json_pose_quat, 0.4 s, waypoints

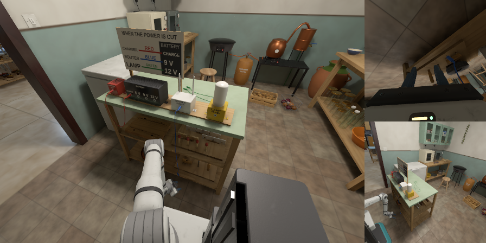R 119 -444 246, -33 -58 -75, 70 -68 22, 45. Base. Head -75 40. Camera -54 68 1369, 20 -74 -64, -97 -26 0
{"arm": {"position": [0.119, -0.444, 0.246], "rotation": [0.227, 0.874, 0.332, -0.273], "gripper": 0.045}, "base": [0.000, 0.000, 0.000], "head": [-1.308, 0.700]}

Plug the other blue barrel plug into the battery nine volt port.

{"arm": {"position": [0.178, -0.479, 0.228], "rotation": [0.233, 0.752, 0.533, -0.310]}, "head": [-1.305, 0.699]}
